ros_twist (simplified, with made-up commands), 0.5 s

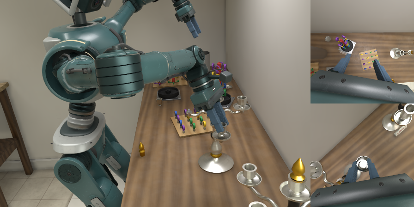R 455 -261 1024, 37 -20 -91, -49 -87 -1, 29. L 436 261 1185, 41 -10 -91, -25 -97 0, 68. Base. Camera 333 -993 1439, -8 91 -41, 99 4 -10

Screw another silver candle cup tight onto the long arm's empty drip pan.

right_twist: {linear: {x: 0.000, y: -0.001, z: -0.005}, angular: {x: 0.00, y: 0.00, z: 0.00}}
right_gripper: {position: 0.039}
left_twist: {linear: {x: 0.000, y: 0.000, z: 0.000}, angular: {x: 0.00, y: 0.00, z: 0.00}}
left_gripper: {position: 0.068}
cmd_vel: {linear: {x: 0.000, y: 0.000}, angular: {z: 0.000}}
